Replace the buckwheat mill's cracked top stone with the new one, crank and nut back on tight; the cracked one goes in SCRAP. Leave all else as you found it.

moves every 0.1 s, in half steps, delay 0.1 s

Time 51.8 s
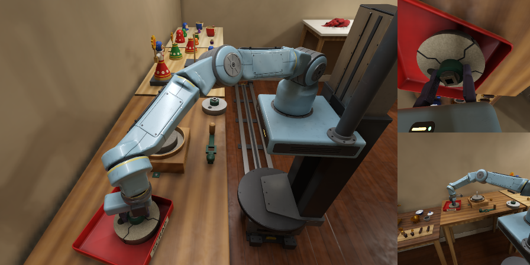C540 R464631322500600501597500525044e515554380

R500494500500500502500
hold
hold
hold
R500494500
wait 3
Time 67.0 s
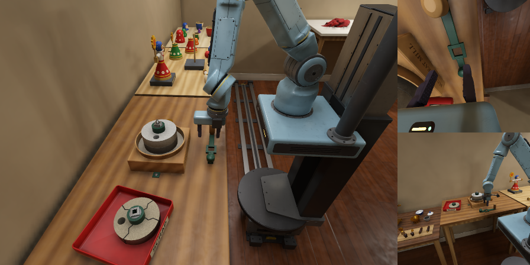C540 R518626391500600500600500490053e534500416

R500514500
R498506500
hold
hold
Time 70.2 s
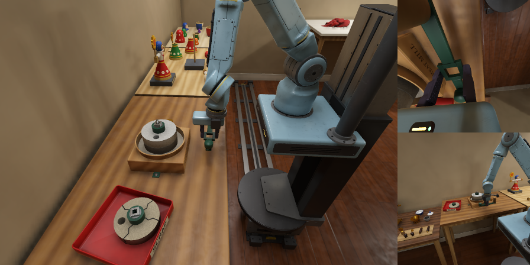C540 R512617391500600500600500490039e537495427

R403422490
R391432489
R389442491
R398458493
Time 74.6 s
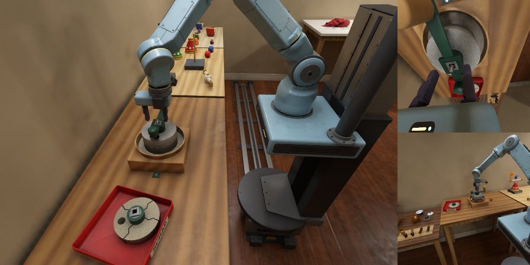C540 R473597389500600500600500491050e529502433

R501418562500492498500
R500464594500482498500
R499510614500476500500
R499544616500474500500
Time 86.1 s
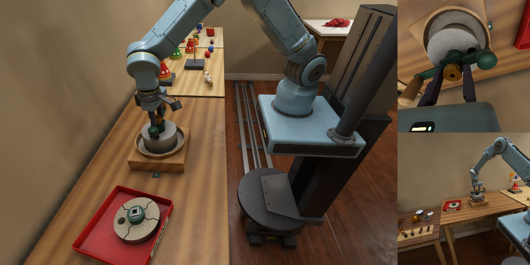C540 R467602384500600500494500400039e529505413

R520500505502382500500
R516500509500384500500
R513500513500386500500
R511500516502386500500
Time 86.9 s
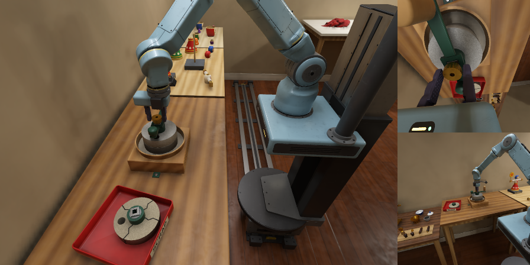C540 R472602389500600500599500511039e526505430

R493500516500396500500
R491500512500398500500
R486500509502398500500
R486500503500412500487e479524531
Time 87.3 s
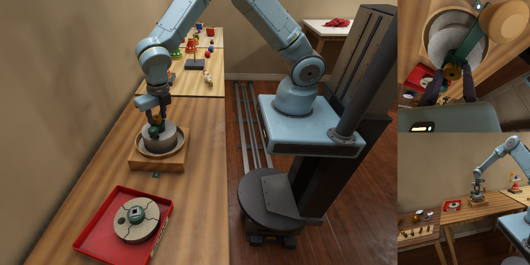C540 R470602392500600500563500578039e523508437

R496500498500482500500e491512516
R504500496500562500500
R510500490500598500500
R510500490498604500500
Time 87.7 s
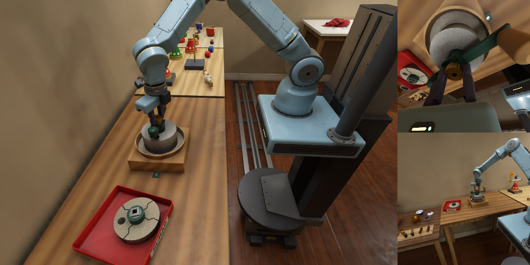C540 R469602391500600500566500575031e523508437

R507500488498606500500
R505500488500608500494
R503498488500608500500
R499498486500610500500
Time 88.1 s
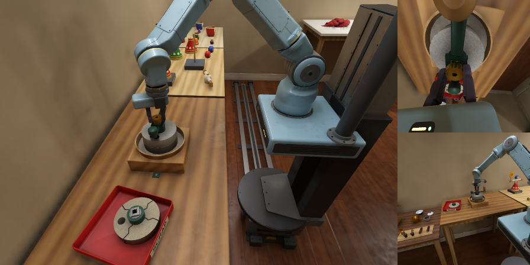C540 R471602389500600500600500505031e525505429

R497498486500614500500
R495498488500612500500
R492498490500614500500
R490498492498616502500
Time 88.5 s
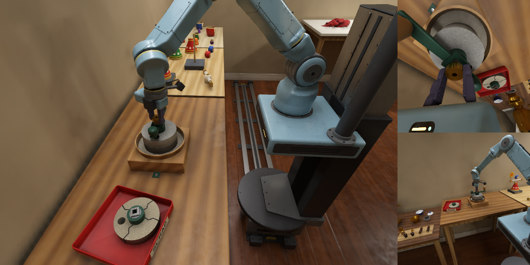C540 R469602386500600500571500429031e527505420

R488498495498620502500
R486498499500620500500
R486498501500620500500
R486498505498620500500
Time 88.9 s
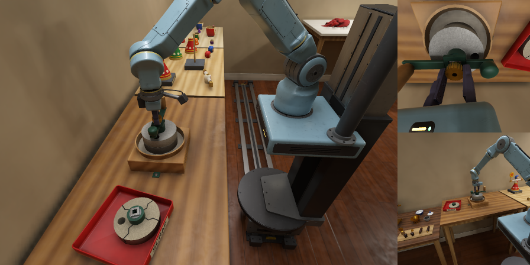C540 R466602385500600500490500401031e529506411

R488498507498620500500
R490498510498618500500e503506476
R493498512498618500500
R495498514498620500500
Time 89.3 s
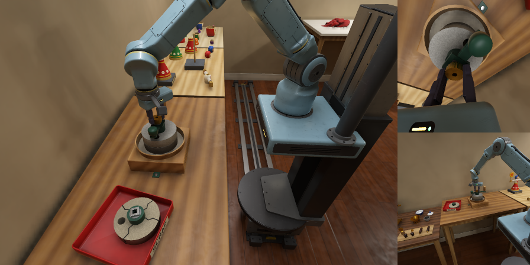C540 R463602387500600500416500446031e530507405

R497498516498620502500
R501498516498618502500
R505500516500616502500
R507500514500620500500
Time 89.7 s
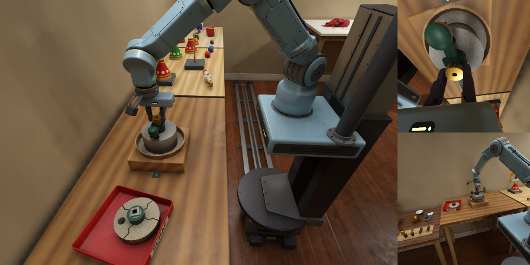C540 R463602390500600500406500533031e532508398

R509498512500610500500
R506498508500568502500
hold
hold
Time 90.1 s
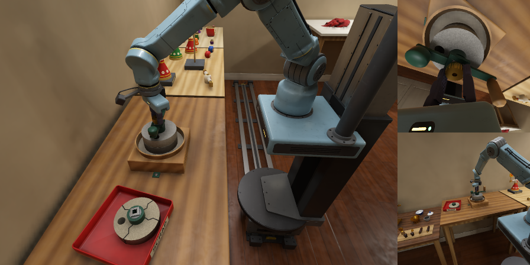C540 R465602392500600500444500583031e534509393

hold
R492498498500450500510
R484498495502400500508
R485500489502380500500
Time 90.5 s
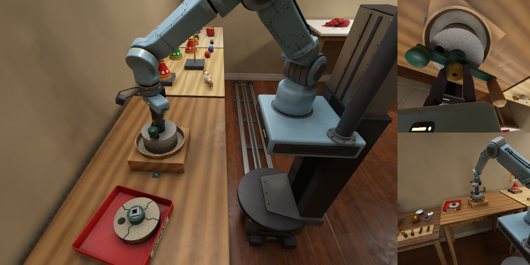C540 R463602391500600500426500567036e532508396

R493500482500380500500
R497500480500384500500
R501500480502384500500
R507500480502380500500
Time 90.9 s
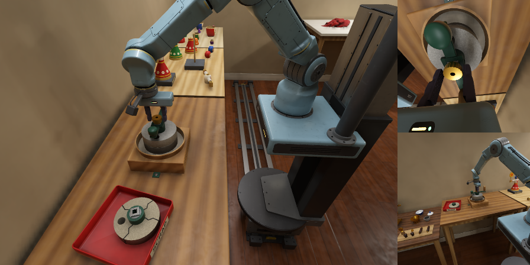C540 R462602388500600500401500483039e530508403

R511500483500382498500
R513500487500384498500
R516500489502382500500
R520498493502380500500
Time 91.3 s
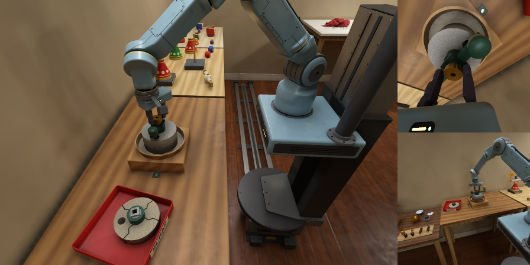C540 R464602384500600500451500413039e529506410

R520500497500382500500
R518502501500382500500
R518500505502382500500e492494544
R516498509502384500500e492496546
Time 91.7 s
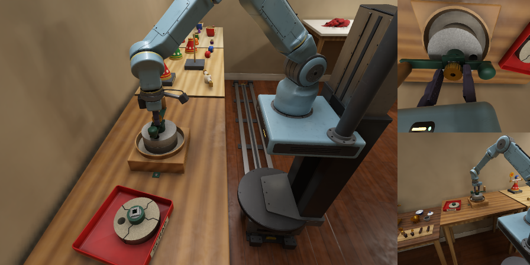C540 R469602384500600500538500407039e528505418

R515500515500386500500
R511500516500388500500
R507500516502388500500
R503502518502390500500
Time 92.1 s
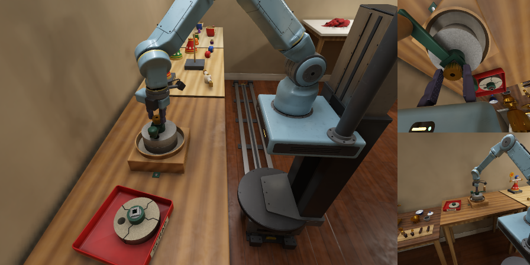C540 R471601387499600500595501470039e526505427

R501502518500392498500
R497500518500396498500
R493498516500396500500
R491500512500398500500
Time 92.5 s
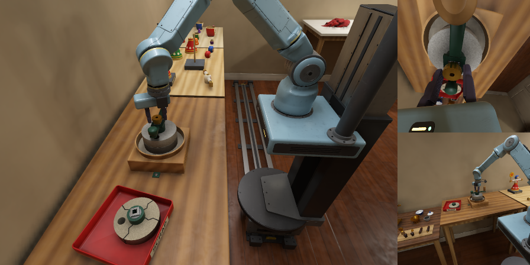C540 R471602391500600500588500548039e524507436

R486500507502400500500
R484500503502410500487e481524527
R494500498500478500500e496504500
R504500496498556500500
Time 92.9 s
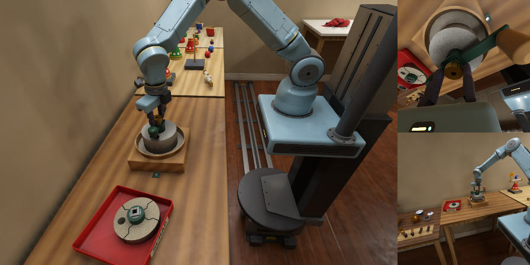C540 R469602392500600500539500592035e521510440

R512500489498596500500
R512500489498606500500
R509500488500604500494
R507500486500606500500
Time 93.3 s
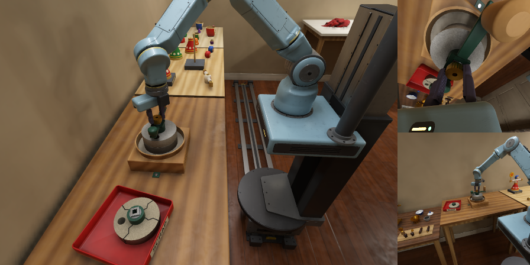C540 R470602390500600500589500546031e524506433

R503500486500608500500
R501500484498612500500
R497500484498614500500
R493500486500614500500
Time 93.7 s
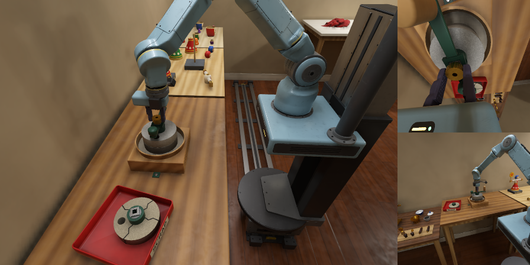C540 R470602387500600500594500465031e527504424

R491500488500610500500
R488500491500614500500
R486500493498616500500
R484500497498620500500
